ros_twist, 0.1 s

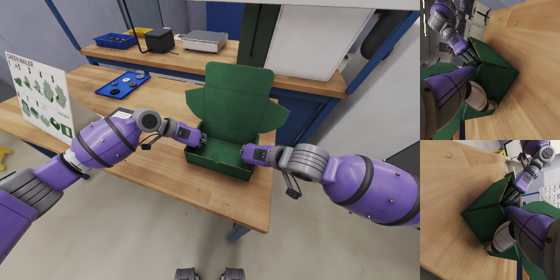R 462 -156 28, 53 -20 -82, 31 95 -3, 10, tips 14 31 125, 21 56 125, 4 56 125, -13 55 121. L 538 55 32, 55 -20 -81, 37 93 3, 10, tips 15 -32 125, 21 -58 126, 4 -57 126, -13 -56 122. Base. Head 0 50. Camera 173 0 477, 64 0 -77, 0 -100 0

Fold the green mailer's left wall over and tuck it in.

right_twist: {linear: {x: -0.031, y: 0.007, z: 0.081}, angular: {x: 0.00, y: 0.00, z: 0.00}}
right_gripper: {position: 0.022}
right_thumb: {thumb_x: 0.000, thumb_y: -0.021, thumb_z: -0.005}
right_index: {index_x: 0.000, index_y: 0.037, index_z: 0.000}
right_middle: {middle_x: 0.000, middle_y: 0.047, middle_z: 0.000}
right_ring: {ring_x: 0.000, ring_y: 0.032, ring_z: 0.000}
left_twist: {linear: {x: -0.072, y: 0.028, z: 0.189}, angular: {x: 0.00, y: 0.00, z: 0.00}}
left_gripper: {position: 0.022}
left_thumb: {thumb_x: 0.000, thumb_y: 0.034, thumb_z: -0.005}
left_index: {index_x: 0.000, index_y: -0.047, index_z: -0.005}
left_middle: {middle_x: 0.000, middle_y: -0.038, middle_z: 0.000}
left_ring: {ring_x: 0.000, ring_y: -0.032, ring_z: -0.005}
cmd_vel: {linear: {x: 0.000, y: 0.000}, angular: {z: 0.00}}
head: {pan: 0.00, tilt: 0.00}
